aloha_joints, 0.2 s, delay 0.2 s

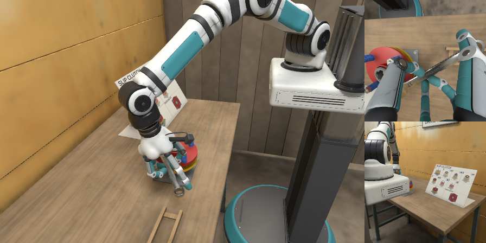R joints -52 58 66 2 70 14, 436 493 118, -18 -17 -97, 78 58 -24, 15, tips 0 -16 133, 95 -30 142, 9 12 133, -9 13 134, -96 -31 142. Torso joints 786. Base. Camera 216 975 591, 28 -81 -51, -95 -30 -4
[-0.902, 1.010, 1.154, 0.040, 1.219, 0.240, 0.09, 0.000, -0.016, 0.133, 0.095, -0.030, 0.142, 0.009, 0.012, 0.133, -0.009, 0.013, 0.134, -0.096, -0.031, 0.142, 0.786, 0.000, 0.000, 0.000]

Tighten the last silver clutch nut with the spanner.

[-0.889, 1.038, 1.098, 0.061, 1.240, 0.319, 0.00, 0.000, -0.010, 0.129, 0.095, -0.030, 0.142, 0.010, 0.010, 0.132, -0.009, 0.010, 0.133, -0.095, -0.031, 0.142, 0.786, 0.000, 0.000, 0.000]
